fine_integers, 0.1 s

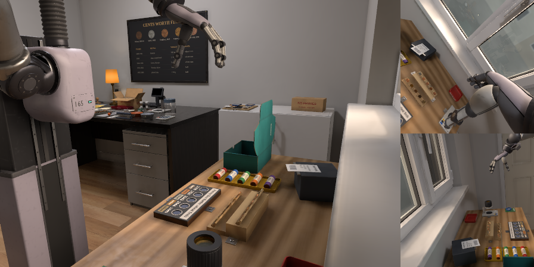R 538 -111 1139, 0 0 -100, 100 0 0, 81, tips 13 -10 103, 18 89 104, 3 90 105, -11 90 102. Base. Camera 750 -662 1130, -35 91 -23, 94 35 -2
53819,-11143,113875,-22204,-22200,-12,8060,1252,-1033,10330,1776,8897,10428,330,8962,10529,-1055,8988,10218,0,0,0

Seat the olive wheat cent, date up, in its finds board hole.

53823,-11152,113880,-22214,-22207,-6,8060,1251,-1032,10330,1676,8897,10428,330,8361,10529,-1055,8888,10218,0,0,0
